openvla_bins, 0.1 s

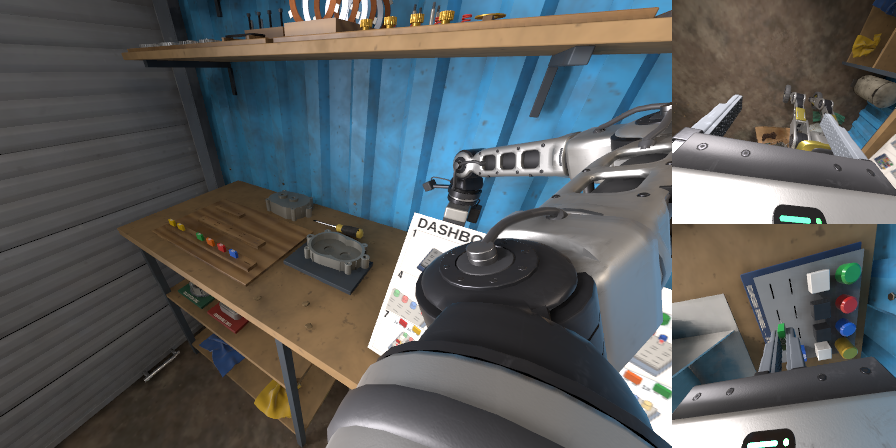R 295 46 647, 0 85 53, 54 -44 71, 8. L -413 228 -77, 0 85 53, 53 -45 72, 110. Base. Head -58 32. Camera 506, 0 -85 -53

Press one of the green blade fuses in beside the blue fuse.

138 132 130 128 128 128 0 128 128 128 128 128 128 255 128 128 128 128 128
